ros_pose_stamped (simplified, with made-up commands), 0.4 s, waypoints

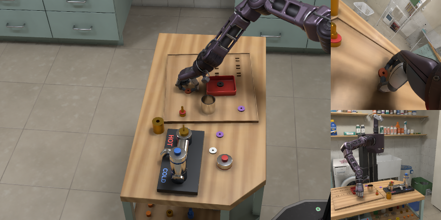R 391 -530 8, 0 1 -100, 79 -62 0, 13, tips 14 18 91, 15 50 92, 5 36 59, -8 34 53, -17 33 48. Base. Camera 885 755 1319, -21 -67 -72, -93 35 -6
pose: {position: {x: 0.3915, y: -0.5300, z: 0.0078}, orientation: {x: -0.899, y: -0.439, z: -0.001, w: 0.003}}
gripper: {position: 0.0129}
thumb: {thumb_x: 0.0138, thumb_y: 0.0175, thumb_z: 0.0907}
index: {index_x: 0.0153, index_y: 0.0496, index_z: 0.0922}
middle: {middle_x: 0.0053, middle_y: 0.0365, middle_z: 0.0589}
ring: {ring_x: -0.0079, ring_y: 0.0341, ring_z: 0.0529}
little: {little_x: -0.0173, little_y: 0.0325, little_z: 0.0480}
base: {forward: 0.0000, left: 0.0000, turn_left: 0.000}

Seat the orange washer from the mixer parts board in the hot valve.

pose: {position: {x: 0.3939, y: -0.5262, z: 0.0278}, orientation: {x: -0.891, y: -0.454, z: -0.001, w: 0.003}}
gripper: {position: 0.0000}
thumb: {thumb_x: 0.0136, thumb_y: 0.0207, thumb_z: 0.0894}
index: {index_x: 0.0163, index_y: 0.0438, index_z: 0.0893}
middle: {middle_x: 0.0053, middle_y: 0.0365, middle_z: 0.0541}
ring: {ring_x: -0.0089, ring_y: 0.0341, ring_z: 0.0497}
little: {little_x: -0.0175, little_y: 0.0327, little_z: 0.0447}
base: {forward: 0.0000, left: 0.0001, turn_left: 0.000}
